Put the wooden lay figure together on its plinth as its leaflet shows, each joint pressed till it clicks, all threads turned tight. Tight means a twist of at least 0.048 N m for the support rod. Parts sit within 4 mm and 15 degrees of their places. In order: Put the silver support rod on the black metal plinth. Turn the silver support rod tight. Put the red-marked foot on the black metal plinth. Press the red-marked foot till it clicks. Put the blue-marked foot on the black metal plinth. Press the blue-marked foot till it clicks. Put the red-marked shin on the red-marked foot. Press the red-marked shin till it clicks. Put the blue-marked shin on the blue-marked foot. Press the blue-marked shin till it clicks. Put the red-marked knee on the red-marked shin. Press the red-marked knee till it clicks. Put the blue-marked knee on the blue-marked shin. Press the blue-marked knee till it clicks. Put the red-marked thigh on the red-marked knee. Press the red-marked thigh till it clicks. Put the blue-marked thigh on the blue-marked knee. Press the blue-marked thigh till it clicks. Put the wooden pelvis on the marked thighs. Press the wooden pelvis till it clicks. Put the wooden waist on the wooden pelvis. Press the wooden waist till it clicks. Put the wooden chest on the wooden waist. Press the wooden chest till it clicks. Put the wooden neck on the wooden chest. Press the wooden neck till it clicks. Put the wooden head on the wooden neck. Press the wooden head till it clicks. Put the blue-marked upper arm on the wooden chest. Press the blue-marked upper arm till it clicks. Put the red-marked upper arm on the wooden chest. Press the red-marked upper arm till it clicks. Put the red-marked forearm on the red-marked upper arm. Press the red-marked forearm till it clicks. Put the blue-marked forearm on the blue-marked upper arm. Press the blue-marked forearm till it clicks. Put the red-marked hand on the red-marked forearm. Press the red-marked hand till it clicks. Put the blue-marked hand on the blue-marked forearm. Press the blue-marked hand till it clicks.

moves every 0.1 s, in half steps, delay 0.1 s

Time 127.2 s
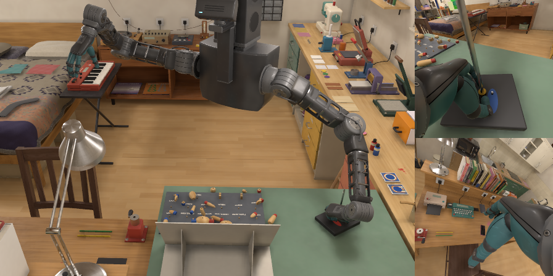C531 R375643619500600500448500415096t515488623i521606624m504606625r487607622e394649711 L637790561523590537583501444014t517474606i517433608m507457569r490460561e644699599

Lt500499500r500500504
hold
Lt500498500i500502500
Lt500495500i500505500
L498500499498502499500
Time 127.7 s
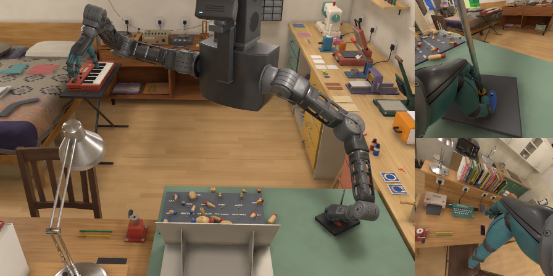C531 R375643619500600500448500415096t515488623i521606624m504606625r487607622e394649711 L637790561522590537585501447011t517472606i517435608m507457574r490460566e645699599

L498500499498512499500i500505500
L500500500498526499500t500499500i500505500
L500500500500534500500t500503500i501505500
L500500500500536500500i501505500
L498500499500536500500t500498499i500502499
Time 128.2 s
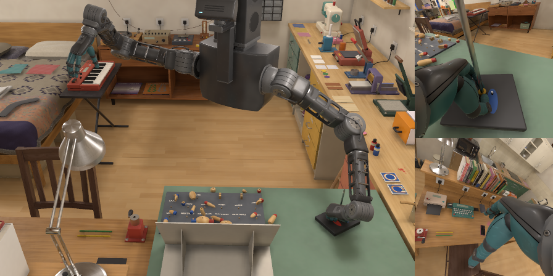C531 R375643619500600500448500415096t515488623i521606624m504606625r487607622e394649711 L637791561530590531572500430007t517471607i518441608m507457574r490460566e645698597

L500500500500538500500t501492497i501506496m500500498r500499498
L502500501500538500500t501488495i502509494m500500497r500500497
L502500501500536500500m500500497
L502500501498536499500t500489495i502511494m500500497r500500497
L502500501498536499500m500500497r500500497
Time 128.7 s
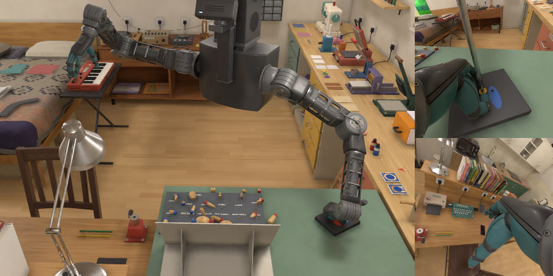C531 R375643619500600500448500415096t515488623i521606624m504606625r487607622e394649711 L637791561538590519546500411004t518468606i519440608m507457570r490460563e645695595

L502500501500536500500i502512494m500500497
L502500501500536500500m500500497r500499497
L502500501500526500500
Lm500500497r500499497
hold
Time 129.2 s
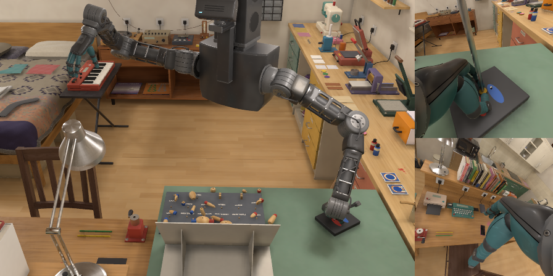C531 R375643619500600500448500415096t515488623i521606624m504606625r487607622e394649711 L637791561541591509523500403004t519468607i519440608m507457566r490459559e646693593

L503500499
Lm500499498r500499498
Lt500493497i501508496m500499499r500499499
L503500499501494498500t500498499i500502499m500500501r500500501
L504500500501478498500t500502500i500499500m500501501r500501501
L504500497500444500500t500504500i500496500
L503500499499414502500t500506500i500493500m500500501r500500501
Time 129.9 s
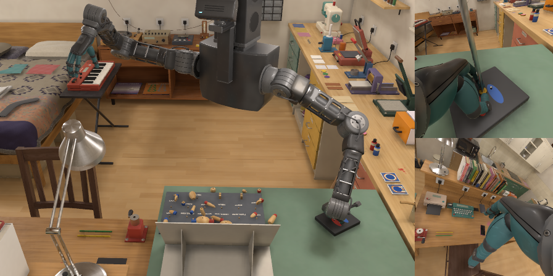C531 R375643619500600500448500415096t515488623i521606624m504606625r487607622e394649711 L638791561541590514533500405006t518469607i519439608m507457565r490459557e645695594

L501500498501400503500t499505500i498493499m500500505r500501504
L503500499502410501500t499502500i498496500m500500506r500501506
L501500498502446501500m500500506r500501506
L500500500500480500500t500499500i500501500m499500505r500500505
Lt500499500
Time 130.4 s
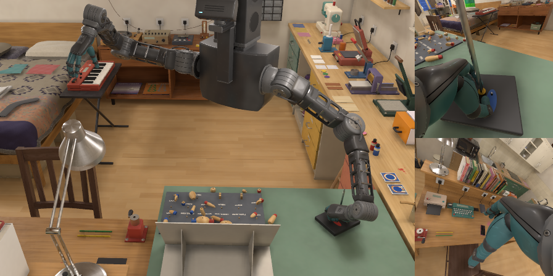C531 R375643619500600500448500415096t515488623i521606624m504606625r487607622e394649711 L637790561523590537584501446014t517474607i517433608m507457571r490460564e645699599

L500500500
hold
hold
Lt500496500i500505500
L498500499500502500500
L498500499498514499500t500496500i500505500
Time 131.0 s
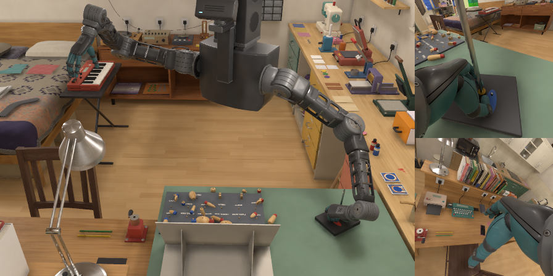C531 R375643619500600500448500415096t515488623i521606624m504606625r487607622e394649711 L637790561523590537584501446008t518470607i518436608m506457573r490460566e645699599

L498500499498528499500t500497500i501505500m500499501
L500500500500536500500t500501500i501505500
L499500502500536500500t500503500i501505500
L499500502500536500500t500499498i500502498
L500500500500536500500t501494497i501505496m500500497r500500498
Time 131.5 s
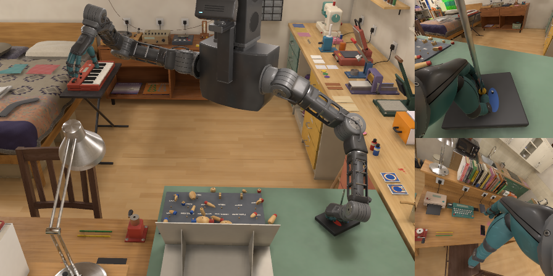C531 R375643619500600500448500415096t515488623i521606624m504606625r487607622e394649711 L637791561532590528565500424007t518471607i519441608m506456574r490460566e645697597

L501500498500536500500t501490495i502508494r500500497
L500498500498536499500t501491496i502509495m500500497
L500498500498536499500t500490496i502511495m500500497r500500497
L502498501500536500500i501511495m500500497r500500497
L503498499500538500500m500500497
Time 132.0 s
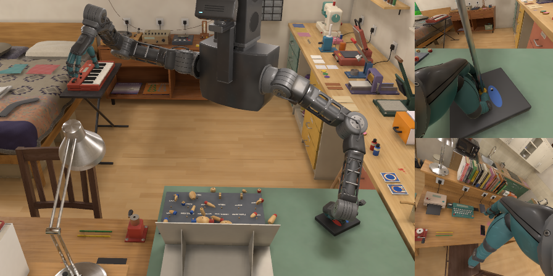C531 R375643619500600500448500415096t515488623i521606624m504606625r487607622e394649711 L637791561539591516539500408004t520468606i520441608m506456570r490460561e645695595

L503498499501536498500m501500497r500499497
L503500499501522498500m501500497r500499497
L501500498500508500500
Lt498490494m500500497r500499498
hold
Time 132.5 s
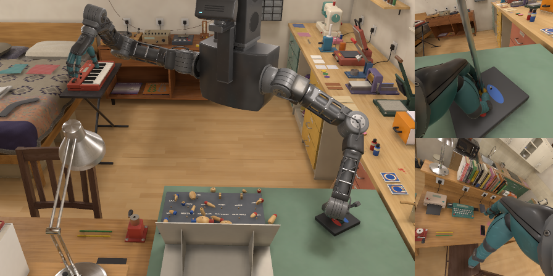C531 R375643619500600500448500415096t515488623i521606624m504606625r487607622e394649711 L637791561541590510523500403004t520468607i519441608m507456565r490458557e646693594

hold
L502500496498494499500t499495497i501506497
L502500496498484499500t500500501i500501500m500500501r500501501
L503500495500452500500t500502500i500498500
L503500495500418500500t500505501i500496500
L502500496502398501500t499507500i499493499m500500503r500500502
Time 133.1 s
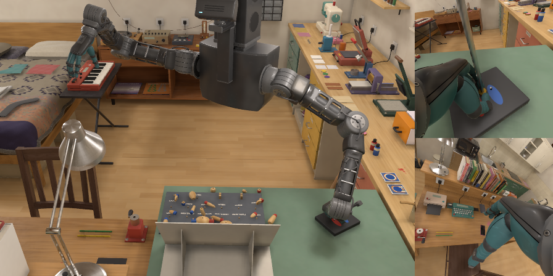C531 R375643619500600500448500415096t515488623i521606624m504606625r487607622e395649711 L638791561539590518543500410006t520469607i518439608m507456565r490459558e645696595

L503500499502402501500t498504499i499493499m500500506r500501505
L502500501501438503500t498501499i499496500m500500506r500501506
L502500501500474500500t498499499m500500506r500501505
R498500499 Li500501501r500500503
Li500501500r500500502
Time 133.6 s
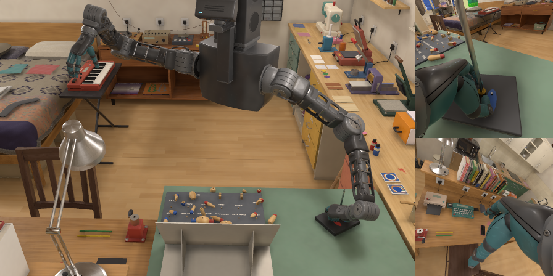C531 R375643619500600500448500415096t515488623i521606624m504606625r487607622e394649711 L637790561523590537585500447014t518473606i517432608m507456572r490460564e645699599

Lm500500501
Lt500495500i500505500r500500501
L498502499499502502500
L497502501499510502500i501505500
L497500501500522500500i501505500
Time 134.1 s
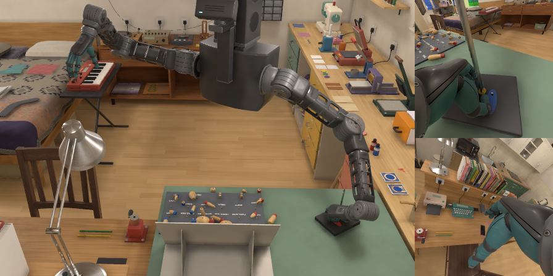C531 R375643619500600500448500415096t515488623i521606624m504606625r487607622e394649711 L637791561523591536583501444007t517469606i518438608m507456574r490460566e645699599

L499500502498532499500t500503500i501505500
L500500500498536499500i500505500
L500500500500536500500t500499499i500502499
L501500498500536500500t501493498i501505497m500500498r500500498
L500500500500536500500t501489496i502509494m500500497r500500497
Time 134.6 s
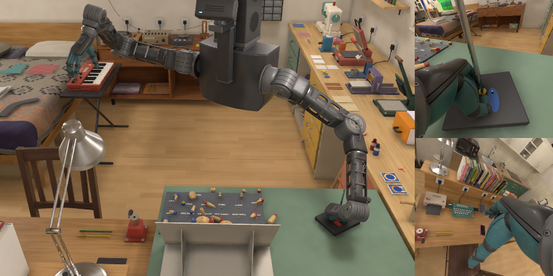C531 R375643619500600500448500415096t515488623i521606624m504606625r487607622e394649711 L637791561533591527563500422005t518469606i518441608m507456573r490460566e645697597

L500498500499538497500
L502498501499538497500t500491496m500500497r500500497
L502498501500536500500t499495498i501507497m500500497r500500497
L503498499500536500500m500500497
L503500499500536500500t499494497m500500497r500499497
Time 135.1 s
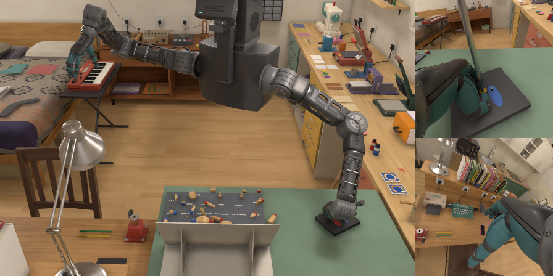C531 R375643619500600500448500415096t515488623i521606624m504606625r487607622e394649711 L637791561540591515535500406004t519468607i518441608m507456568r490460561e645694594

L503500499498528499500t499493496i502509496m500500497r500499497
L503500499500516500500t499492495i502510495m500500497
Lt498491495i502511495m500500497r500499498
Lt498490495i502512494r500499498
Lm500499498
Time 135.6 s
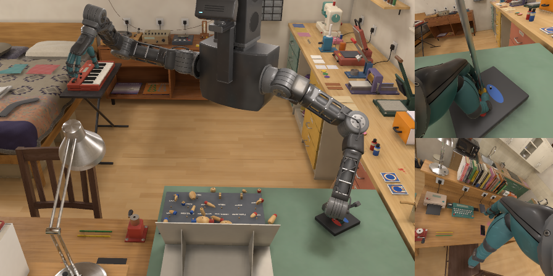C531 R375643619500600500448500415096t515488623i521606624m504606625r487607622e394649711 L638791561541591509522500402004t519468607i518441608m507456564r490458557e646693594

L499500497498498499500t499492496i502509496
L499498497498492499500t500497499i501503499m500500501r500500501
L500498496500482500500t500501500i500499500
L502500496500452500500t500504500i499497500
L502500496500420500500t500506500i499495500
L501500498502400501500t499506501i499493499m500501504r500501504
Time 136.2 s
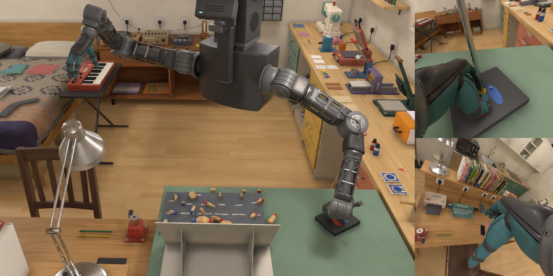C531 R375643619500600500448500415096t515488623i521606624m504606625r487607622e394649711 L638791561539590518544499410008t520470607i518438609m507456564r490458557e645696595

L501500498501402503500t498502500m500500506r500502506
L502500501502438501500i500498499m500500506r500502506
L502500501500476500500m499500506r500501505
Li500501500
hold
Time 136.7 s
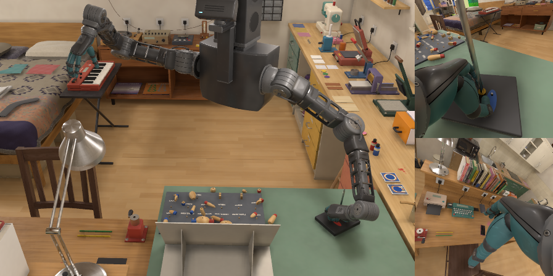C531 R375643619500600500448500415096t515488623i521606624m504606625r487607622e394649711 L637790561523590536584500446013t518473607i517433607m506457572r490460564e645699600

L500500500500500500500
L497492496r500500501e505490496
L493476487
L490462481m500500501
L486458479
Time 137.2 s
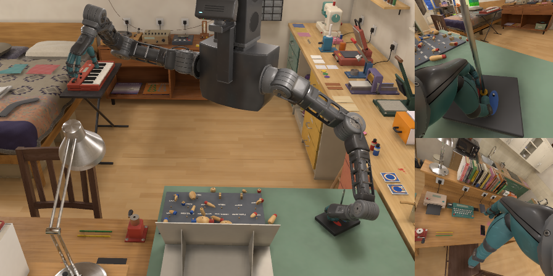C531 R375643619500600500448500415096t515488623i521606624m504606625r487607622e394649711 L636787559523590536584500446013t518473607i517433608m506457573r490460566e646697599

L489468483
L494484490
hold
hold
hold
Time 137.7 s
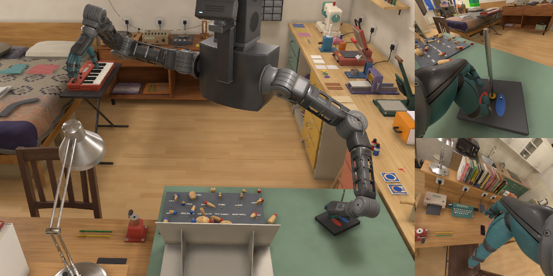C531 R375643619500600500448500415096t515488623i521606624m504606625r487607622e394649711 L634782556523590536584500446013t518473607i517433608m506457574r490460566e646695598

Lt500501501i500499502
Lt500506509i498492511
Lt500520517i497477517
Lt499531516i498469514
Lt500531508i500474506
Lt498521500i501484499
Lt498510498
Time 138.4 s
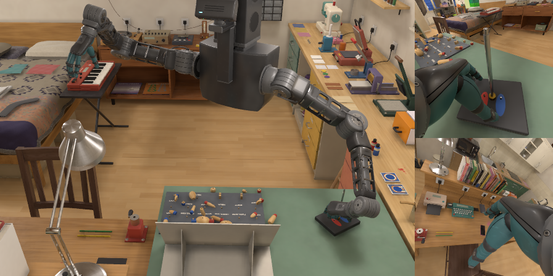C531 R375643619500600500448500415096t515488623i521606624m504606625r487607622e394649711 L634782556523590536584500446066t517508624i515398625m506457574r490460566e646695598

hold
hold
hold
L497498496496496500500t500489501i500517501
L496496491491488500500i500517502
L492492485487480500500t500486501i500515501
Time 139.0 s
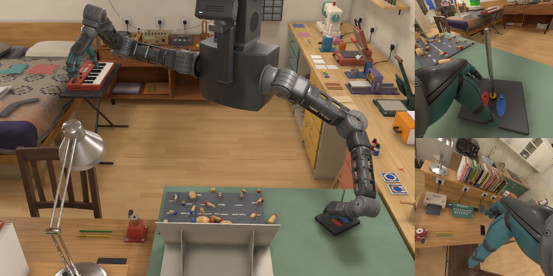C531 R375643619500600500448500415096t515488623i521606624m504606625r487607622e394649711 L634782556522591534586499449056t515504624i515408625m506457574r490460566e647695599

L488488480482472499500t500488500
L486484476479468498500t500489500i500504500
L486484475479466498500t500494500i500504500
L483484473477466497500i500502500
L480484473478466495500t500492500i500508500m500500498r500500498
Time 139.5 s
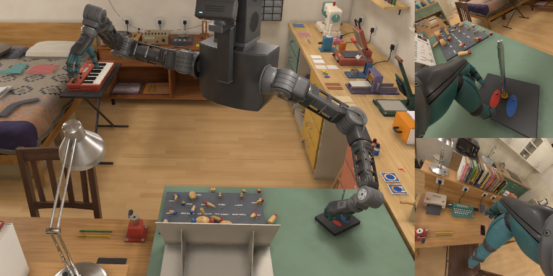C531 R375643619500600500448500415096t515488623i521606624m504606625r487607622e394649711 L630778549516596523596490475040t515491624i515416626m506457574r490460566e649696609

L478482474478468490500t500496500i500504500m500499500r500500499
L476482473481468490500t501488499i501511499m500500498r500499498
L472480471482466488500t500503500i500496500m500500501r500500501e503500533
L468480471482466488500i500495500e503498529
L464478474481466485500
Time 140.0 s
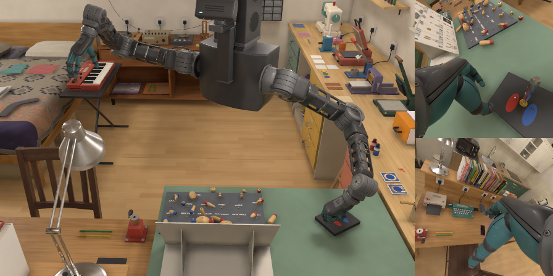C531 R375643619500600500448500415096t515488623i521606624m504606625r487607622e394649711 L624774542520597511597479507034t515487624i515419626m506457574r490460565e650696618

L459478475484466484500e493516526
L454476475486466483500e485528519
L449476477487466482500e486524509
L443474483489466478500e493512496
L435474490491466479500
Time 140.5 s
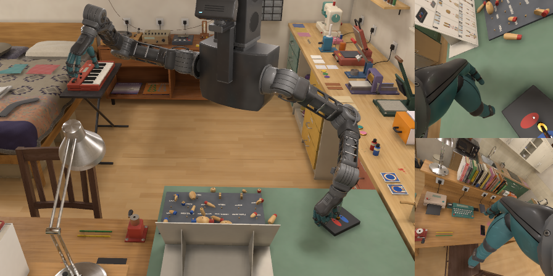C531 R375643619500600500448500415096t515488623i521606624m504606625r487607622e394649711 L612768536533594508586466538038t515489624i515416625m506457574r490460566e648701621

L427472497494466478500
L419474506495466479500
L412478520495468479500
L404482535495470479500
L402486551497472480500
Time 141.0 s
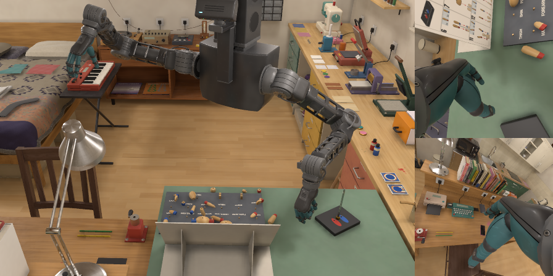C531 R375643619500600500448500415096t515488623i521606624m504606625r487607622e394649711 L592761540548587514565454561038t515489624i515416625m506457574r490460566e646703612

L403492561495478484500
L408500573491486486500
L412508582489492487500
L420518589485500490500
L427526593481508492500
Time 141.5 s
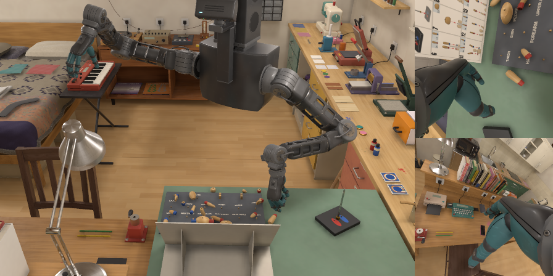C531 R375643619500600500448500415096t515488623i521606624m504606625r487607622e394649711 L570762558557581513551453572038t515489624i515416625m506457574r490460566e638710604

L439532592475516496500
L446536587471520495500
L459540580468524496500
L468540571467524498500
L480540562467524498500
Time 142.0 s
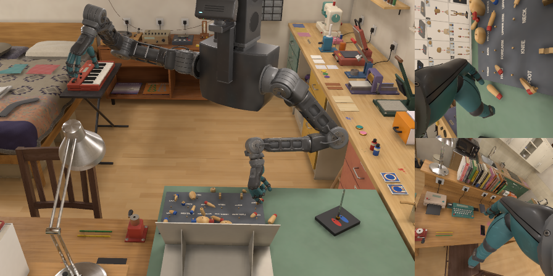C531 R375643619500600500448500415096t515488623i521606624m504606625r487607622e394649711 L557770578559579482562469572038t515489624i515416625m506457574r490460566e634716611

L484540555468524501500
L489540549468524501500
L494542545467524503500
L497542539466522504500
L500538534469520503500
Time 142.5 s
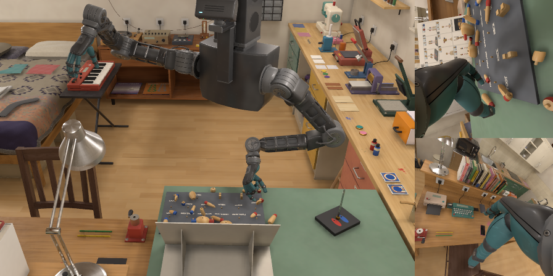C531 R375643619500600500448500415096t515488623i521606624m504606625r487607622e394649711 L555780589551570449576490564038t515490624i515416625m506457574r490460566e635717618

L503530524473516504500
L501520514482512504500
L501510507490506501500
L501504503
hold
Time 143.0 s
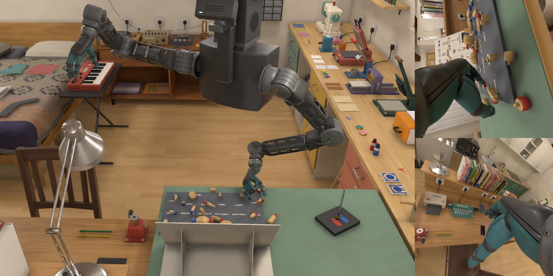C531 R375643619500600500448500415096t515488623i521606624m504606625r487607622e394649711 L555785593545562436582501558038t515489624i515416625m506457574r490460566e635717620

hold
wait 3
L501504498
L502508496500498500500
L502512496
L502512496499498502500
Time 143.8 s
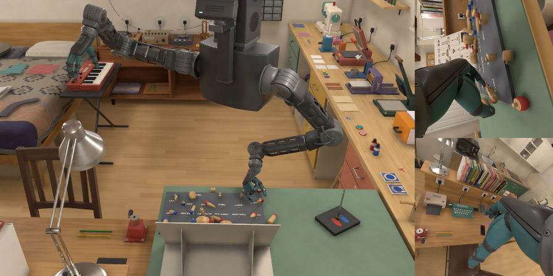C531 R375643619500600500448500415096t515488623i521606624m504606625r487607622e394649711 L555786592546562436581501559038t515489624i515416625m506457574r490460566e634717620

L502512496
L500512496
L499512497499498502500
L501512498
L503512499
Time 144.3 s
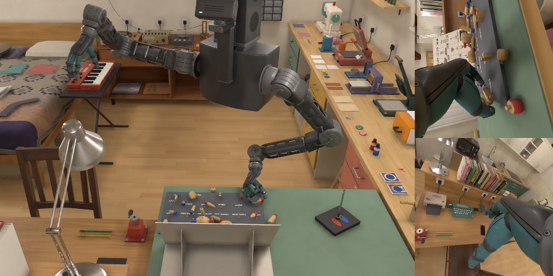C531 R375643619500600500448500415096t515488623i521606624m504606625r487607622e394649711 L555789591546562436580502560038t515489624i515416625m506457574r490460566e633718620

L501510498
hold
hold
hold
L500500500
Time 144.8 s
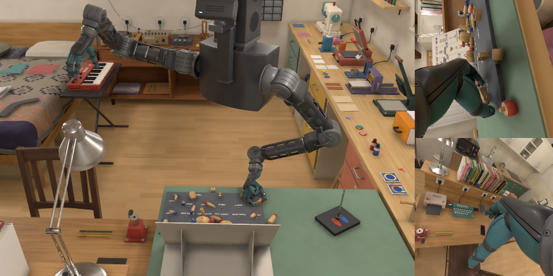C531 R375643619500600500448500415096t515488623i521606624m504606625r487607622e394649711 L555790591546562436580502560038t515489624i515417625m506457574r490460566e633719620

hold
hold
hold
hold
hold
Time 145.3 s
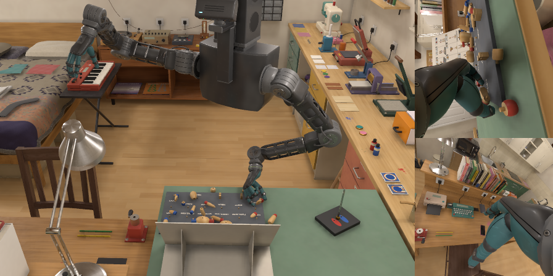C531 R375643619500600500448500415096t515488623i521606624m504606625r487607622e394649711 L555790591546562436580502560038t515489624i515417625m506457574r490460566e633719620

Lt500494500i500505500
hold
hold
Lt500496500i500505500
Lt500497500i501505500
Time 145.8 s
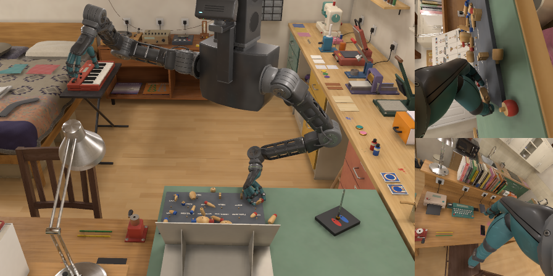C531 R375643619500600500448500415096t515488623i521606624m504606625r487607622e394649711 L555790591546562436580502560030t515484624i515421625m506457574r490460566e633719620

Lt500497500i501505500
Lt500496500i501505500
Lt500496500i500505500
Lt499500500i500501500
Lt500496499i501505499m500500499r500500499
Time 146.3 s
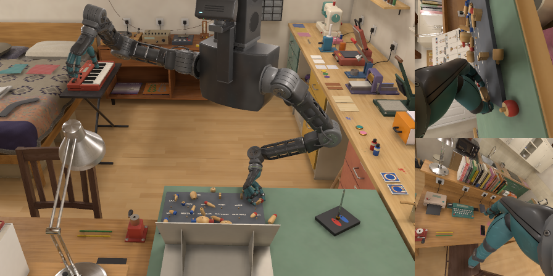C531 R375643619500600500448500415096t515488623i521606624m504606625r487607622e394649711 L555790591545562436580502560025t515481625i515424626m506457574r490460566e633719620

L502500501t500494499i501508499m500500497r500500497
L502496501t501493499
L502488501i501508499m500500497r500500497
L498474499t501493499i501508499m500500497r500500497
L498464499m500500497
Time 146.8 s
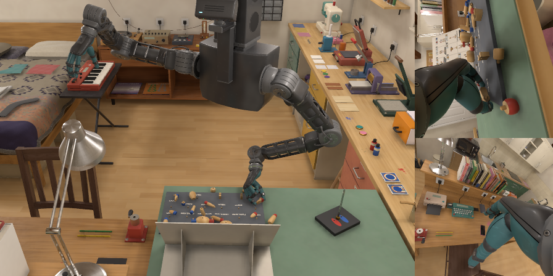C531 R375643619500600500448500415096t515488623i521606624m504606625r487607622e394649711 L556789591546562436580502560024t515480624i515425625m506457571r490460563e634718620

L500464500m500500497r500500497
L500468500t500495499i500505499m500500497r500499498
L500480500t500496499i500504499m500499498
Lm500499500r500499500
hold
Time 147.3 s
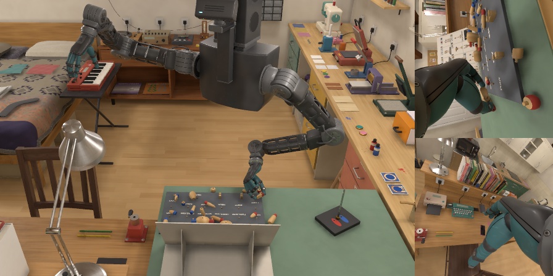C531 R375643619500600500448500415096t515488623i521606624m504606625r487607622e394649711 L555781591546562436580502560025t515480624i515425625m506456566r490459559e636716620

hold
Lt500494500i500506500
hold
L506496494t501492499i501508499m500500499r500499499
L517488486t500493499i501507499m500500498
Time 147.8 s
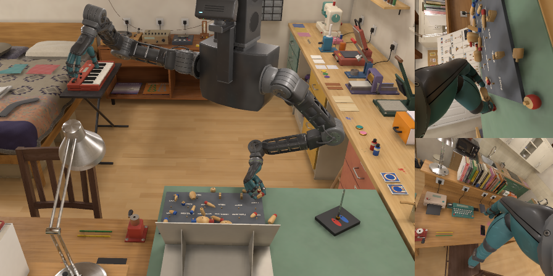C531 R375643619500600500448500415096t515488623i521606624m504606625r487607622e394649711 L556781591546562436580502560025t515480625i515425626m506456567r490459559e636716619

L530480473504496502500t500495499i501505499m500500499
L541478463507490504500m500500501r500500501
R498500499 L542482461510482507500r500501501
L532490470514474512500
L522496476516468516500
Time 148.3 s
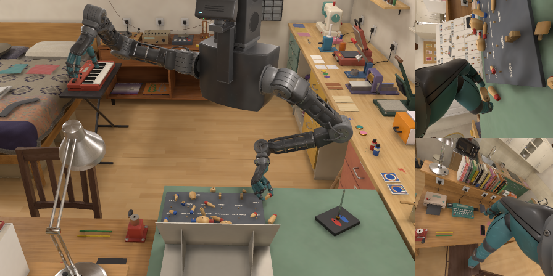C531 R375643619500600500448500415096t515488623i521606624m504606625r487607622e394649711 L565777583549569446573502569025t515480624i515425625m506456567r490459560e642708614

L519498478517466518500
L520498479517466518500t500494499i500506499
L520498479515466519500t501493499i501507499e507488488
L518498480514464521500m500500499r500499499
L520500479512466520500t501492499i501508499m500500498
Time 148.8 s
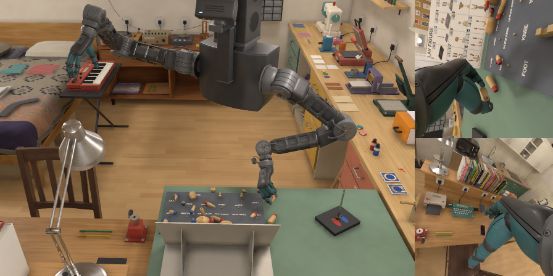C531 R375643619500600500448500415096t515488623i521606624m504606625r487607622e394649711 L569778579548583472549501587025t515480624i515425625m506456567r490459559e644705612

L522500480511466522500r500499498
L522500480508466523500
L519500481508466523500m500500499
L519500481508466523500
L522500480506466523500
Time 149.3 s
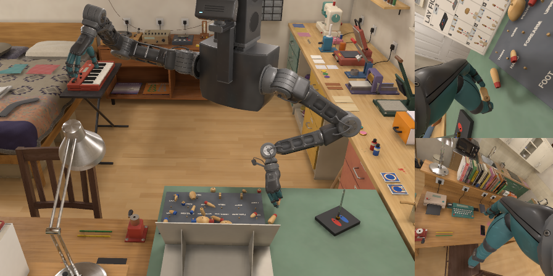C531 R375643619500600500448500415096t515488623i521606624m504606625r487607622e394649711 L574778575536593493520499598024t515480624i515425625m506456565r490458558e647700611

L523502483503466524500
L523502483502466526500e514472503
L523502483500466525500e515472506
L523504483498466524500
L522506485498466524500
